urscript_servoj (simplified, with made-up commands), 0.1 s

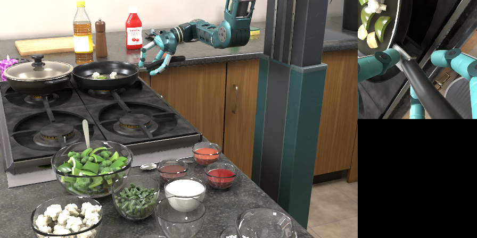R joints 93 8 83 78 -86 92, 257 -368 71, 61 -8 -79, -78 11 -62, 41, tips 0 -32 152, 24 14 153, -22 13 153. Torso joints 845. Base. Camera 1029 1269 582, -45 -81 -37, -88 48 1
servoj([1.6271, 0.1333, 1.4439, 1.3639, -1.4931, 1.6010])
rq_move(185)
set_thumb([0.000, -0.032, 0.152])
set_index([0.024, 0.014, 0.153])
set_middle([-0.022, 0.013, 0.153])
set_torso([0.845])
set_base([0.000, 0.000, 0.0000])

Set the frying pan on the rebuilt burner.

rq_move(197)
set_index([0.019, 0.011, 0.153])
set_middle([-0.017, 0.010, 0.153])
set_base([0.000, 0.000, -0.0002])
